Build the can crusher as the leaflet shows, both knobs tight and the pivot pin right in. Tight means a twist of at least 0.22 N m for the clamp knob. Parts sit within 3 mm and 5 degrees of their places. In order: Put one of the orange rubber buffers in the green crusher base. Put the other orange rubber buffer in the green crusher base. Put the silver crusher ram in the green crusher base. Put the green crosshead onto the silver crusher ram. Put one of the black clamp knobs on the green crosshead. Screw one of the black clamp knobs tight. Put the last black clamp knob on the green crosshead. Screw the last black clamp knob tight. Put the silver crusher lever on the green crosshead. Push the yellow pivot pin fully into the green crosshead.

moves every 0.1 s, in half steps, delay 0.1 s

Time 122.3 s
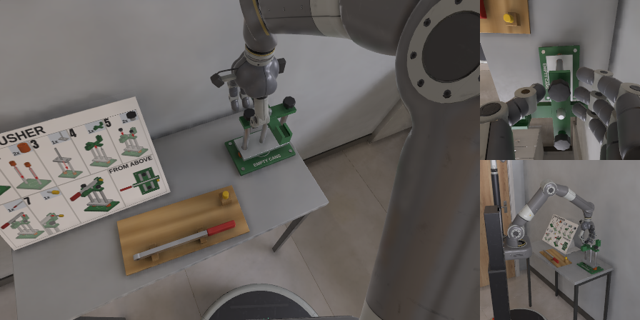C561 R514639365500600500457500590041t500466676i530531678m500531678r470531678e542522283

R498500498498394500500
R500500500498394500500
R500500500500394500500
R500500498500396500500
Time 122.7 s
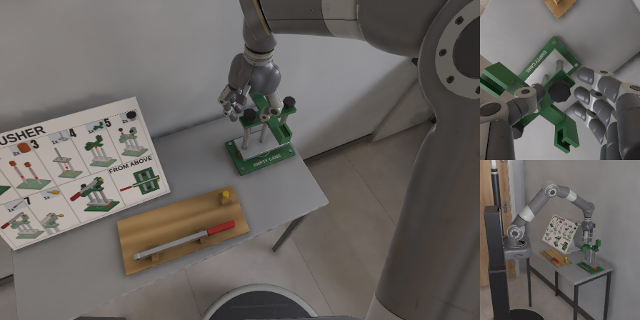C561 R514639365500600500405500530041t500466676i530531678m500531678r470531678e548523284

R500500498500398500500
R502502500500400500500
R502502500500410500500t500505500i500495500m500496500r500495500
R502504502500428500500
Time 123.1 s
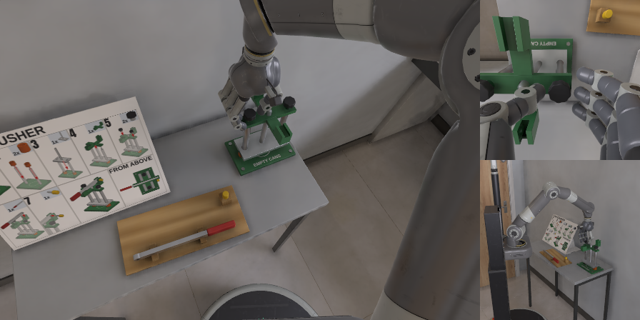C561 R514640364500600500411500454041t500466676i530531678m500531678r470531678e553525285

R502504502500452500500t500505500i500495500m500496500r500495500
R502502502500478500500t500505500i500495500m500496500r500495500
R500500500t500505500i500496500m500500501r500496500
Rt500506498i500498499m500498499r500498499
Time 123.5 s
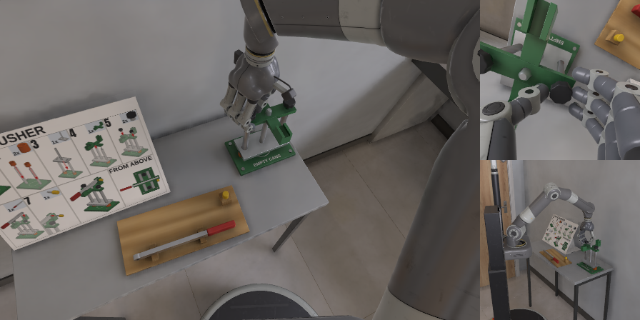C561 R515640364500600500429500430031t500473676i530525678m500527678r470525678e556526287

Rt500512495i500495498m500493498r500496498
R500500500500512500500t500516494i500494498m500491497r500494498
R500500498500532500500t500513495
R500498498500558500500t500514495i500495499m500488497r500495499
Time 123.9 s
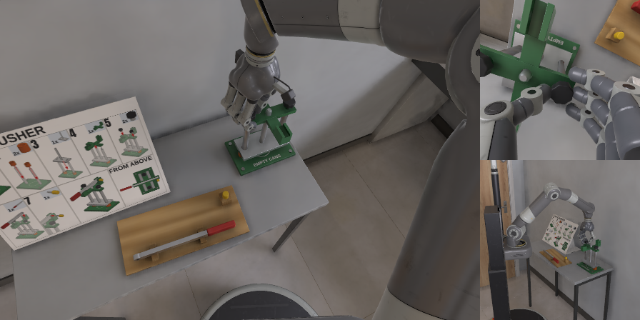C561 R515640365500600500424500435028t500477675i530519676m500528678r470519676e556526287

R498498498500582500500
R498498498500598500500t500511496i500498500r500499500
R498498498500602500500t500510497i500501500m500489497e481492493
R498498498500602500500t500508498i500502501m500491498r500502501
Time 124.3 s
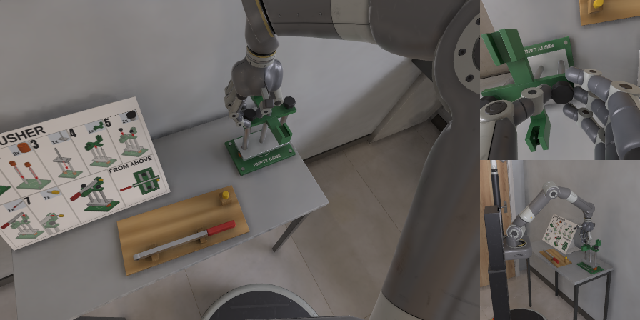C561 R515640364500600500400500493027t500477675i530516676m500528678r470516676e552525285

R498498498500604500500t500507498
R496500501500604500500t500506498i500502501r500502501
R496500501500604500500t500506498m500492498
R498500500500606500500t500505499i500502501m500493499r500502501
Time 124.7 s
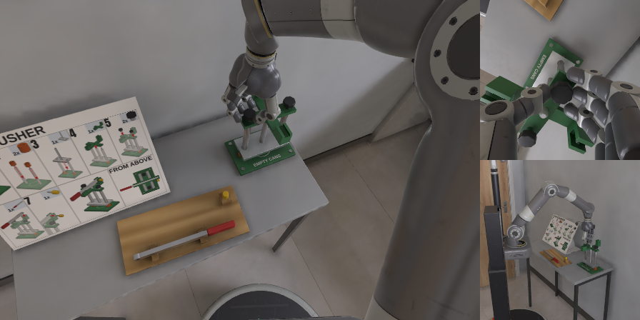C561 R515640364499600500425500566028t500476675i530518677m500527678r470518677e547523284

R498500500500608498500
R498500502500608498500
R498500502500606500500t500505499i500501500m500495499r500501500
R500500502502606500500t500504499i500502500r500502500
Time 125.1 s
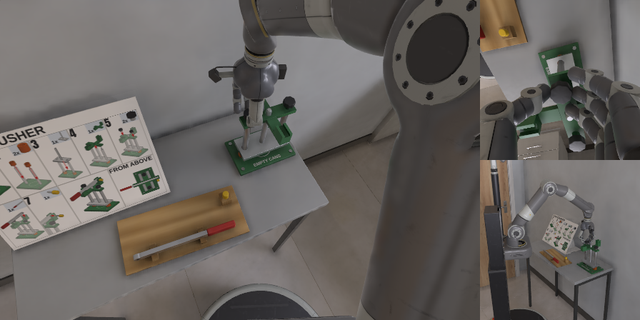C561 R514640364500600499498501600028t500475676i530519677m500527678r470520677e540522283

R500500502502608500500t500503499m500496499
R500500502500608500500i500502500r500502500
R500502502500606500500
R500502502500606500500t500505498i500499500m500495499r500499500e479500495
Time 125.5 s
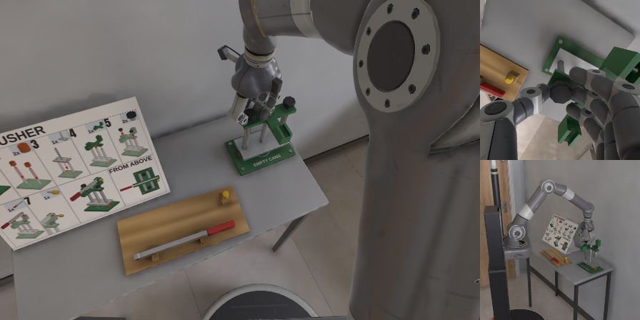C561 R514640364500600500572500569029t500474676i530521677m500527678r470522677e534521281

R500500502500606500500t500507498m500494499
R500500502500608500500t500508497i500498499m500493498r500498499
R502500502500608498500
R502500502500606498500t500508498r500499500
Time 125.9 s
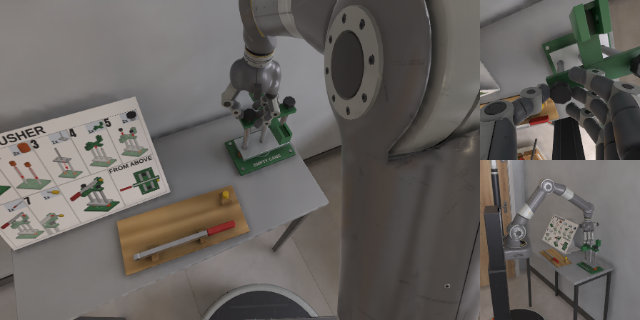C561 R514640364500600500600500494028t500475676i530520677m500526678r470520677e528521280

R502500502500606500500i500499500
R502500500502606500500t500508498r500499500
R502500500500608500500
R502500500500602500500t500507498
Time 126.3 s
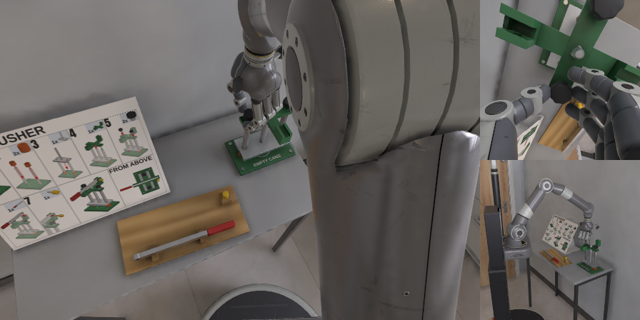C561 R514640365500600500564500423028t500475676i530519677m500527678r470519677e521522279

R502500500500582500500t500506498i500501500m500494498r500501500
R502500498500558498500t500504499m500496499e488504498
R502500498500528498500t500501500i500501500m500499500r500501500
R502500500500508500500t500499500m500501500
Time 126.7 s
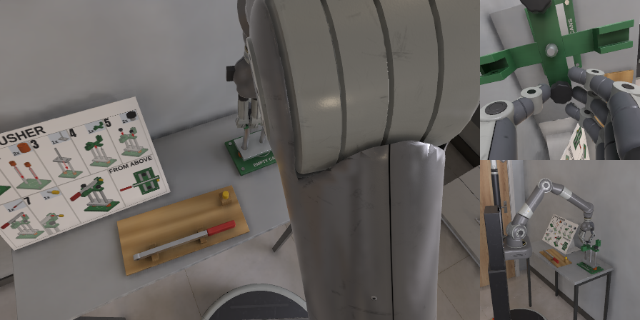C561 R514640365500600500514500401029t500475676i530520677m500527678r470520677e516523278

Rt500498500i500502500m500502500r500502500
Rt500497500i500503500m500503500r500503500
Rt500495500i500506500m500504500r500506500
Rt500493500i500509501m500504500r500508501
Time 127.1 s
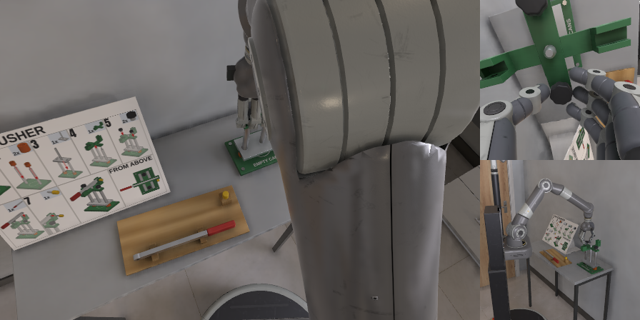C561 R515640365500600500512500401034t500472676i530522677m500530679r470522677e516523278

Ri500508501m500501500r500508501
hold
hold
R500500498500494500500i500502500
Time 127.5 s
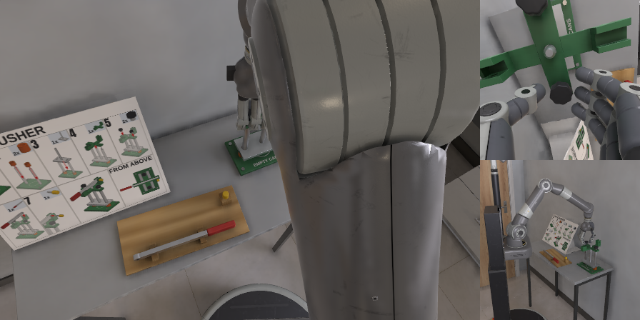C561 R514640365500600500513500401042t500466676i530530678m500532679r470530678e516523278

R500496498500474500500
R501494496500450500500
R502496498500422500500
R502500500500402500500
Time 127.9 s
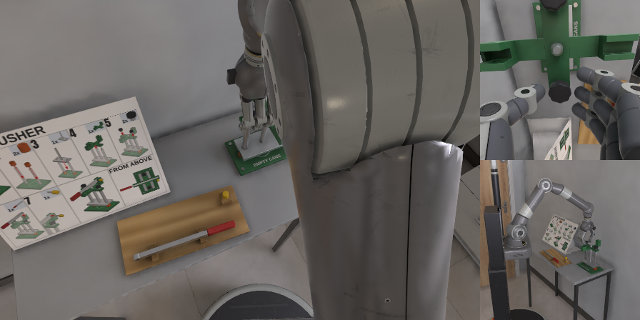C561 R514640364500600500540500408042t500466676i530532678m500532679r470531678e518523278

R502500502500394500500
R500500500500394500500
R500498500500394500500
R500500502500394500500
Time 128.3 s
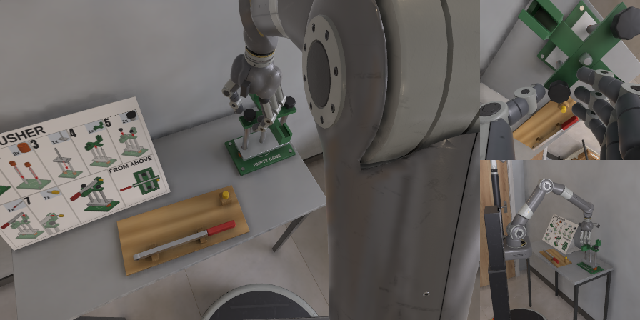C561 R514640364500600500594500465042t500466676i530532678m500532679r470531678e524521279

R500500502500394500500
R500500500498394500500
R500500500498392500500
R500500500500392500500
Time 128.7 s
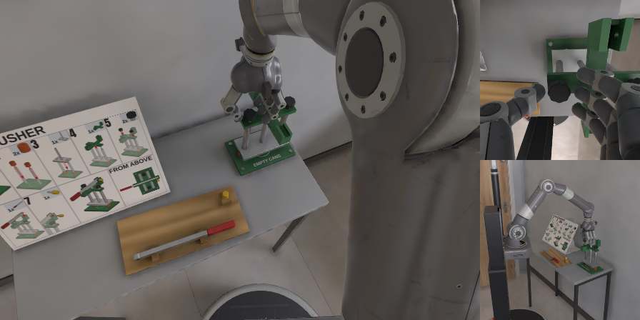C561 R514640364500600500589500545042t500466676i530532678m500532679r470531678e530521280

R500500500500394500500
R500500500500394500500
R500500500500394500500
R500500500500392500500e534504509
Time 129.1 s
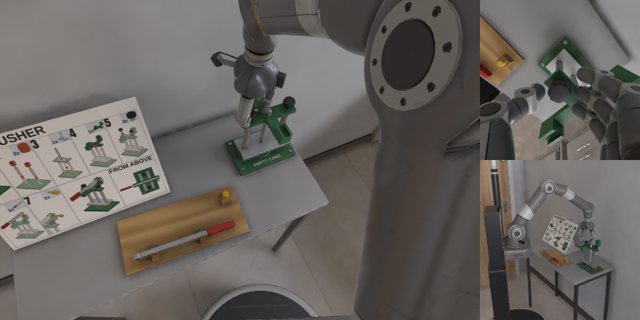C561 R514640365500600500527500596042t500466676i530532678m500532679r470531678e536521281

R500500500498394500500
R500500500498394500500
R500500500500394500500
R500500500500394500500
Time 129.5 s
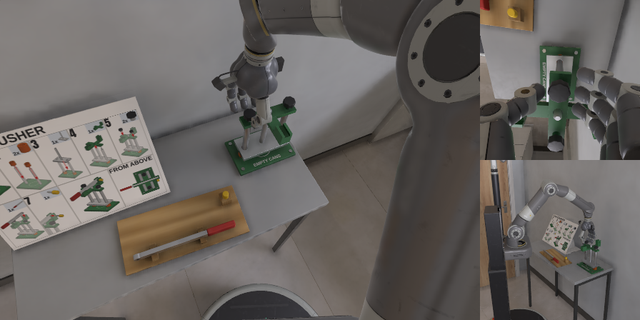C561 R514640365500600500448500585042t500466676i530532678m500532679r470531678e543522283

R500500498500392500500
R500500500500392500500
R500500500500396500500
R500500498500398500500
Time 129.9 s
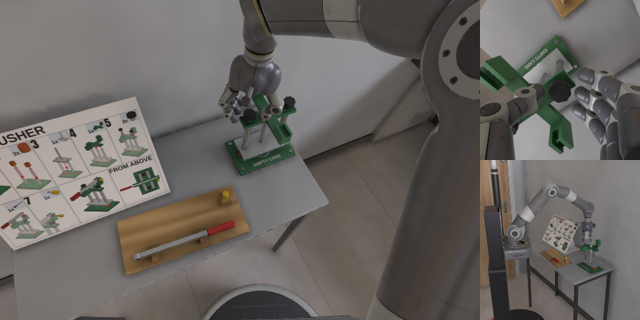C561 R514640364500600500402500519042t500466676i530532678m500532679r470531678e548523284

R500500498500400500500
R500500500500402500500t500504499i500498500m500495499r500497500
R502502502500416500500t500506499i500491500m500494499r500496500
R502504502500438500500i500496501m500494500
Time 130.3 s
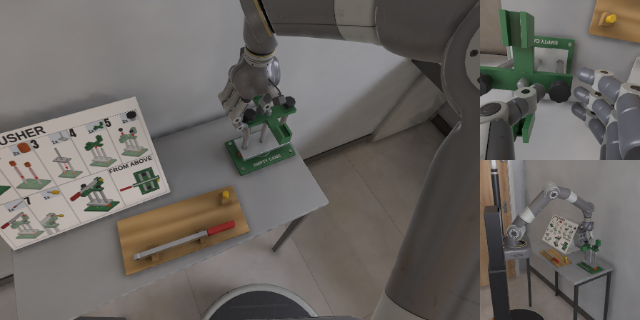C561 R514640364500600500415500447039t500467676i530531678m500529678r470530678e554525285

R502504502500466500500t500505500i500496500m500495500r500496500
Rt500504500i500496500m500501500r500496500
Rt500504501r500496501
Rt500504499i500498499m500495499r500499500
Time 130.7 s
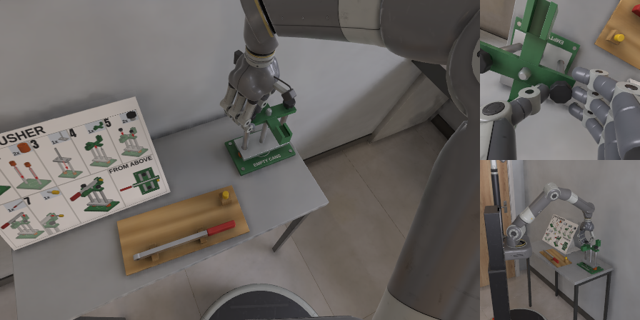C561 R514640365500600500429500429031t500473676i530524678m500528678r470525678e556526286

R500500500500502500500t500513495i500495498m500490498r500495498
R500500498500520500500t500518492i500492497m500486496r500492496
R500500498500544500500t500515494i500494498m500488497r500494498
R500500498500572500500t500514495i500495499m500486497r500496499e488496498
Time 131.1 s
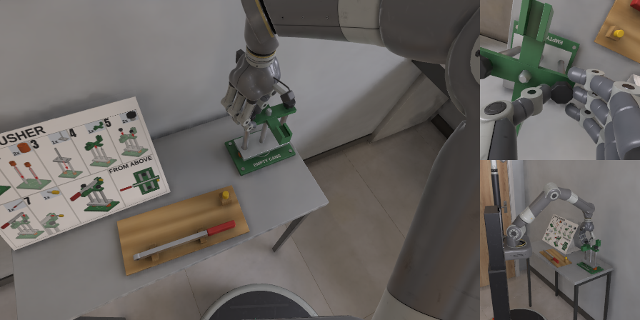C561 R515641365500600500422500438027t500477675i530518676m500527678r470518675e555526286

R498500498500592500500t500512496i500498500m500486497r500499500
R498500498500600500500t500511497i500500501m500487497r500500501
R498500498500602498500t500509497i500502501m500488497r500502501
R498500498500602498500t500508498m500490498
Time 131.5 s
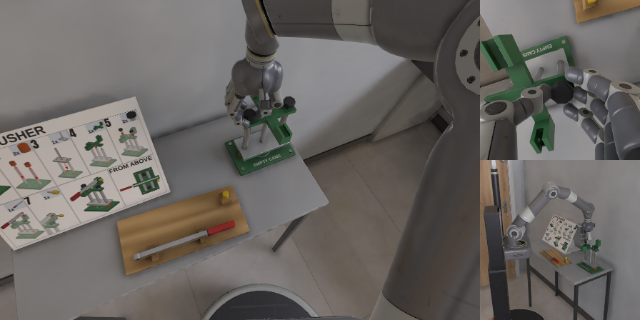C561 R515640364500600500400500503027t500476675i530516676m500527678r470517676e552525285

R498500500500602500500t500507498i500503501r500502501
R498500500500604500500t500505498m500491498r500503501
R498500500500606500500i500503501m500492498
R498502500500606500500t500504498
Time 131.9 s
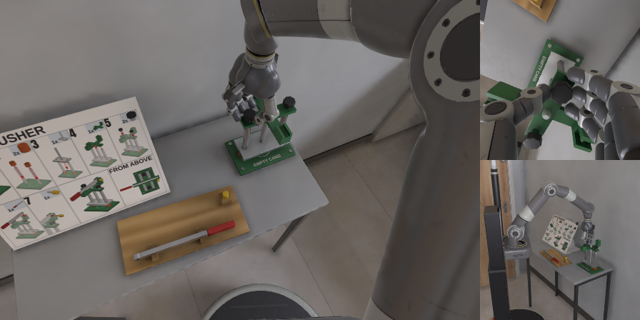C561 R515640364500600500432500573028t500475675i530518677m500527679r470520677e545523284

R500502500500606500500
R500500500500606500500t500507498
R500500500500608500500t500509498i500499500m500491498r500499500
R500500500500608500500t500511497i500498499r500498499
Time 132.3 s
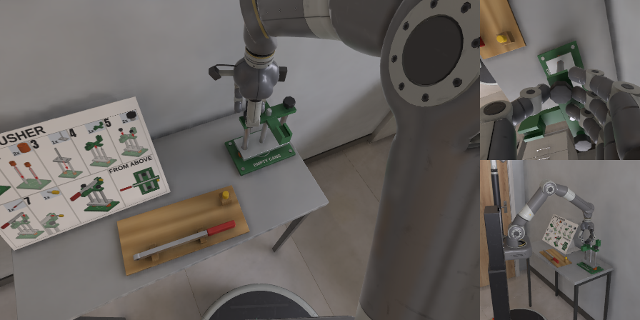C561 R514641364500600500507500600028t500475675i530520677m500526678r470520677e539522282

R500500502500608500500t500510497
R500500502500606500500m500490498r500499500
R500500502500606500500t500508497e479500497
R500502502500606500500t500508498
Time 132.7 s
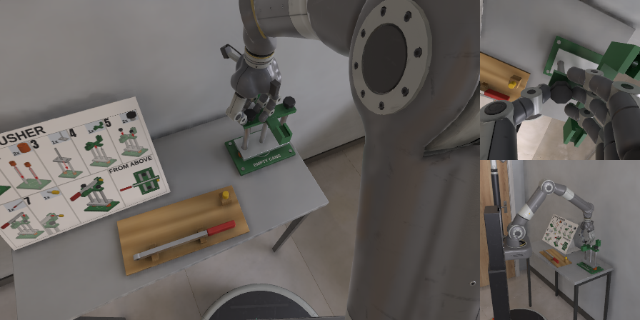C561 R514640364500600500578500562028t500475675i530518676m500526679r470519676e533521281

R502502502500608500500t500507498r500501500
R502500502500608500500t500507498i500501501m500492498
R500502502500606500500t500506498
R502502502500606500500
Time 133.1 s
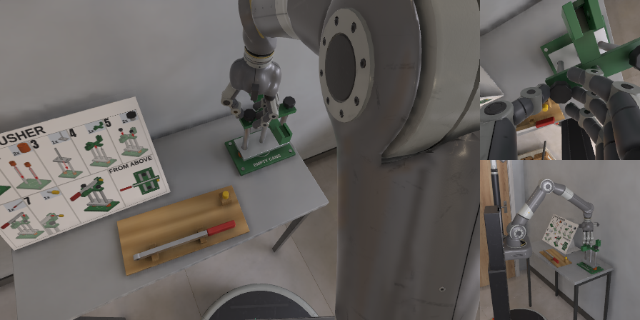C561 R514640364500600500599500485028t500475676i530519677m500526679r470520677e527521280

R502502502500608500500r500501500
R502502502500608500500t500506499m500493498
R502502500500606500500
R502502500500592500500
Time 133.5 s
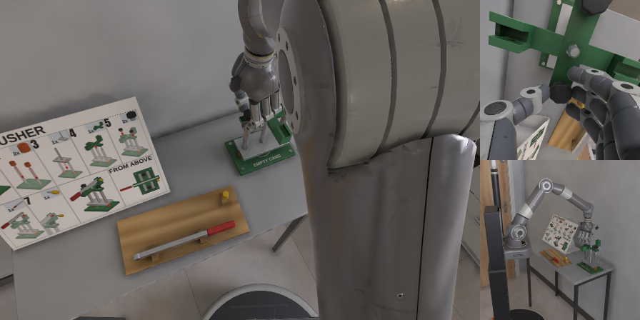C561 R514640365500600500556501417028t500474676i530519677m500526679r470520677e520522279

R502502500498570500500t500505498
R502502500498542500500t500502499m500497499
R500502500500518500500t500499500m500501500
Rt500498500i500502500m500501500r500502500
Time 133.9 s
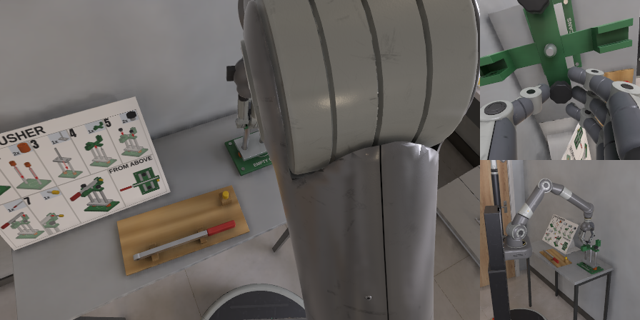C561 R514641365500600500513500401029t500474676i530519677m500527679r470521677e515524278

Rt500497500i500504500m500502500r500503500
Rt500496500i500505500m500504500r500505500
R500500500t500493500i500509501m500506500r500507501
Rt500495500i500508501m500503500r500507501
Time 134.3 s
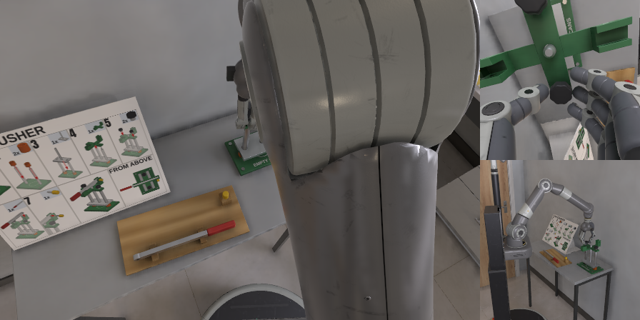C561 R514641365500600500513500401036t500471676i530523677m500530679r470524677e515524278

Ri500506500m500501499
Ri500504500r500503501
Ri500502500
R500498498500484500500e512496500
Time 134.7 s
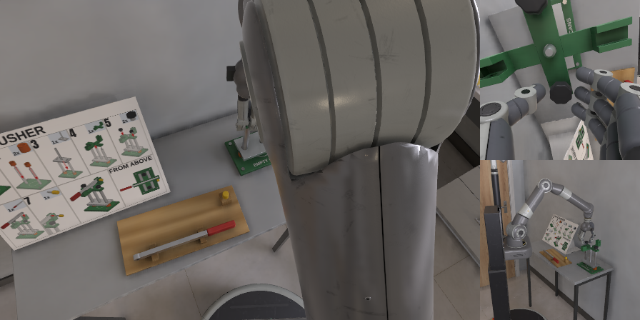C561 R514641365500600500513500401042t500467676i530531678m500532678r470530678e515524278

R502496498500462500500r500501500
R504494497500436500500
R502496498500412500500
R500500500500398500500
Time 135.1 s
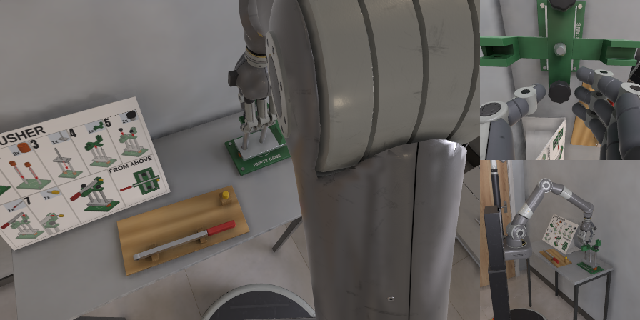C561 R514640364500600500548500412042t500467676i530531678m500532678r470531678e519523278

R500500502500394500500
R502500502500392500500
R502500500500392500500
R500500500500392500500
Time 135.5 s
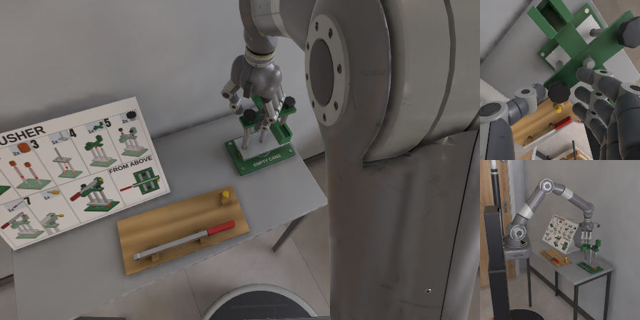C561 R515640364500600500597500475042t500467676i530531678m500532678r470531678e525522279

R500500500500394500500
R500498500500394500500
R500498500500394500500
R498500502500394500500
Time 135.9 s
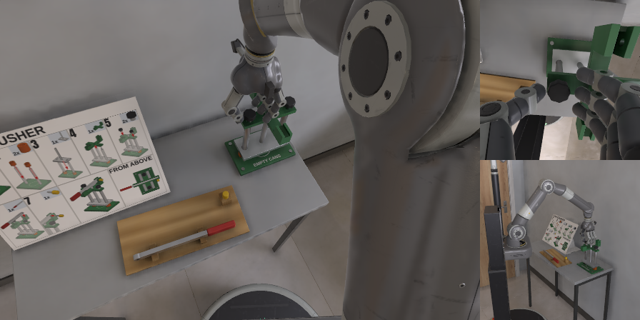C561 R515640364500600500584500555042t500467676i530531678m500532678r470532678e531521280

R498502500498392500500e534502511
R500500500498392500500
R500500500500394502500
R498500500500394502500
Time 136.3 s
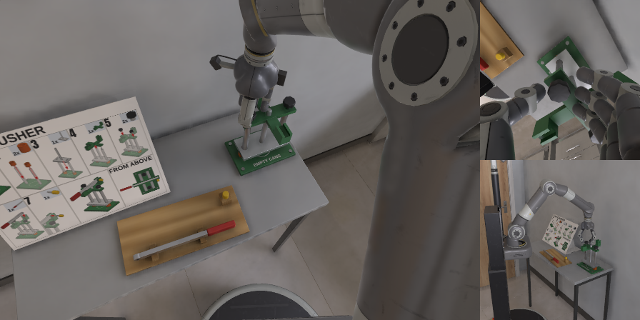C561 R515640365500600500516500599042t500467676i530531678m500532678r470532678e538522282

R500500500500394500500
R500500500500394500500
R500500498500394500500
R500500498500394500500
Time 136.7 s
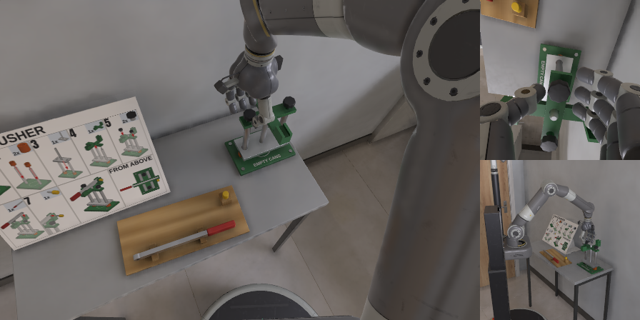C561 R514640365500600500439499579042t500467676i530531678m500532678r470532678e543522283

R500500500500392498500
R500500500500394498500
R500500500500398500500
R500500498500398500500
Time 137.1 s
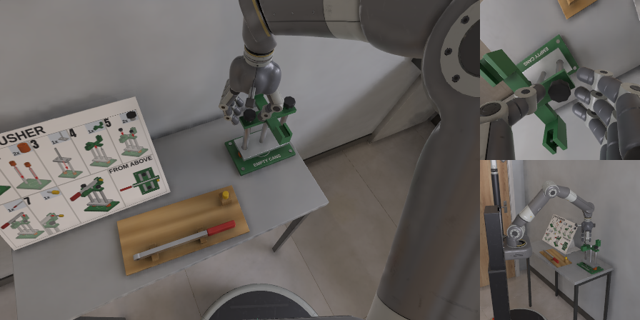C561 R514640364500600500400500509042t500467676i530531678m500532678r470532678e549524285

R502500498500398500500
R502502500500408500500t500508500i500493500m500493500r500492500
R505504505500428500500t500503500i500499500m500499500r500499500
R505504507500452500500t500511497i500495499m500494499r500494499
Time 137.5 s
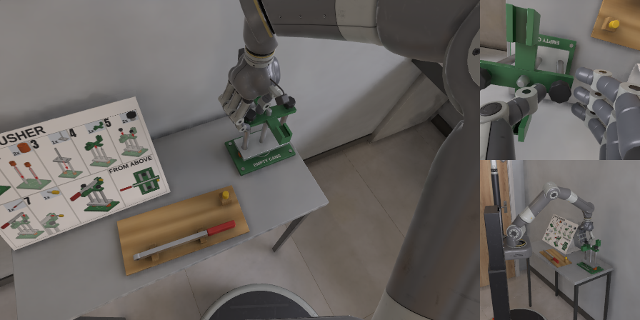C561 R514640364500600500419500441036t500470676i530528678m500529678r470528678e554525286

R503502504500478500500t500505500i500495500m500499500r500495500
Ri500496500m500499500
Rt500502501i500496500m500500501r500496500
Rt500503500i500496500r500496500
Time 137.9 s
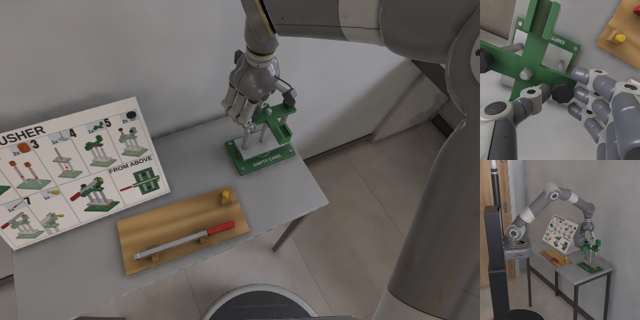C561 R515641365500600500430500429031t500475676i530524678m500530678r470523678e556526287

Rt500510496i500496499m500493498r500495498
R500502500500502500500t500520491i500491497m500487496r500490496
R500502500500520500500t500527487i500488495m500482494r500487495e502502500
R500500498500544500500t500525488
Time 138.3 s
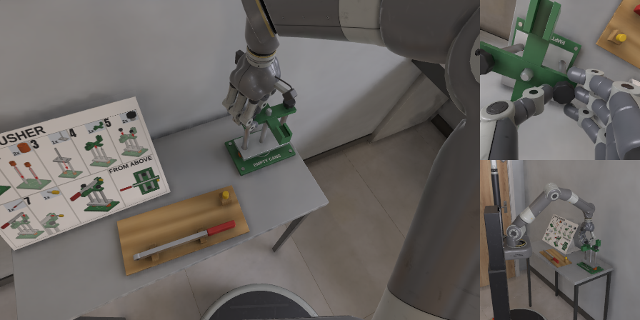C561 R515641365500600500428500431027t500480674i530517676m500530678r470515675e556526287

R499498494500572500500t500524489i500493498m500478494r500493498
R497498492500594500500m500476493
R495498493500602500500
R495498495500602500500t500523489i500498500m500475493r500498500
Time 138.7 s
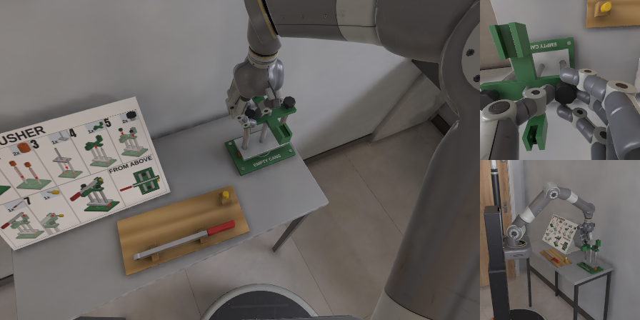C561 R516641365499600500401499483026t500482674i530508673m500532678r470506673e553525286

R493498497500604498500
R493498497500604498500
R492498499500604500500
R492498501500604500500
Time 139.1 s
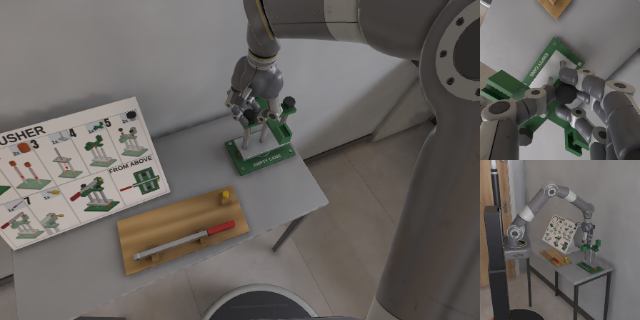C561 R516641363500600500418500557026t500482674i530506673m500532678r470505673e547523284

R492498501500602500500
R492498503500602498500
R493498505500604498500
R495498507500608500500
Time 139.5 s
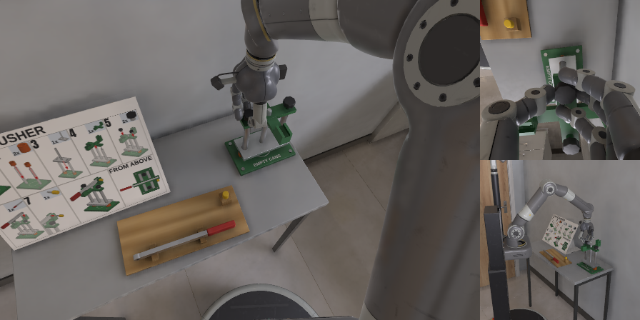C561 R515641362500600500483500598026t500482674i530506673m500531678r470505673e541522282

R495498507502608500500
R497498509500608498500e475500498
R499498508500610500500e478502500
R501500508500610500500
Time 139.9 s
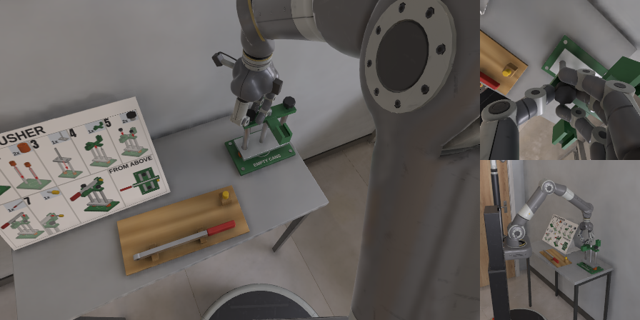C561 R513641363500600500560500580026t500482674i530506673m500531678r470505673e535521281

R503498508500608500500
R503498508500610500500
R505500507500610500500
R507498507500608500500
